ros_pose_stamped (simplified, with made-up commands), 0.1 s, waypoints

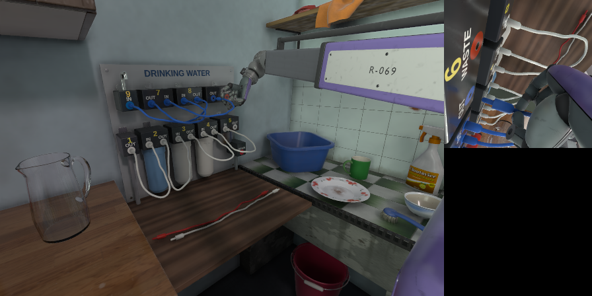R 801 -119 394, 30 94 -13, -14 -9 -99, 0, tips 17 39 104, 19 55 104, 7 33 70, -8 29 64, -17 31 56. Base. Camera 128 370 462, 77 -56 -31, -60 -80 -3
pose: {position: {x: 0.8010, y: -0.1192, z: 0.3943}, orientation: {x: -0.734, y: 0.157, z: -0.066, w: 0.657}}
gripper: {position: 0.0000}
thumb: {thumb_x: 0.0174, thumb_y: 0.0391, thumb_z: 0.1036}
index: {index_x: 0.0193, index_y: 0.0550, index_z: 0.1041}
middle: {middle_x: 0.0067, middle_y: 0.0327, middle_z: 0.0699}
ring: {ring_x: -0.0077, ring_y: 0.0286, ring_z: 0.0636}
little: {little_x: -0.0174, little_y: 0.0313, little_z: 0.0563}
base: {forward: 0.0000, left: 0.0000, turn_left: 0.000}

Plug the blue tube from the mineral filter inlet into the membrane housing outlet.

pose: {position: {x: 0.8218, y: -0.1192, z: 0.3939}, orientation: {x: -0.733, y: 0.161, z: -0.065, w: 0.658}}
thumb: {thumb_x: 0.0213, thumb_y: 0.0621, thumb_z: 0.0854}
index: {index_x: 0.0251, index_y: 0.0334, index_z: 0.0828}
middle: {middle_x: 0.0067, middle_y: 0.0327, middle_z: 0.0701}
ring: {ring_x: -0.0079, ring_y: 0.0286, ring_z: 0.0626}
little: {little_x: -0.0169, little_y: 0.0314, little_z: 0.0569}
base: {forward: -0.0002, left: -0.0001, turn_left: 0.001}
